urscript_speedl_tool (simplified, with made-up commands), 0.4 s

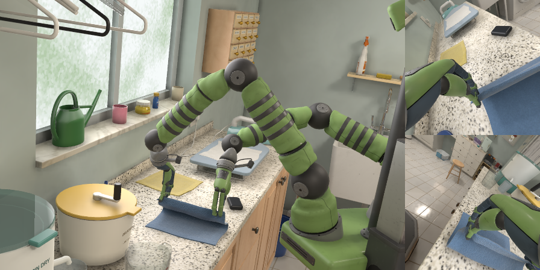R 142 714 1507, -1 100 -4, -33 -4 -94, 3, tips 14 30 147, 22 49 144, 6 49 144. L -65 714 1589, -4 99 -11, -33 -12 -94, 4, tips 15 -23 147, 22 -42 143, 7 -42 144. Camera 792, 3 28 96, 99 -11 0

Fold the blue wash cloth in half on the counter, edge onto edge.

right: speedl(in_tool([-0.003, 0.087, 0.087, -0.01, -0.01, -0.02]), a=5)
right: rq_move(255)
right: set_thumb([0.000, 0.000, 0.000])
right: set_index([0.000, 0.000, 0.000])
right: set_middle([0.000, 0.000, 0.000])
left: speedl(in_tool([-0.006, 0.084, 0.095, 0.01, 0.01, -0.03]), a=5)
left: rq_move(255)
left: set_thumb([0.000, 0.000, 0.000])
left: set_index([0.000, 0.000, 0.000])
left: set_middle([0.000, 0.000, 0.000])
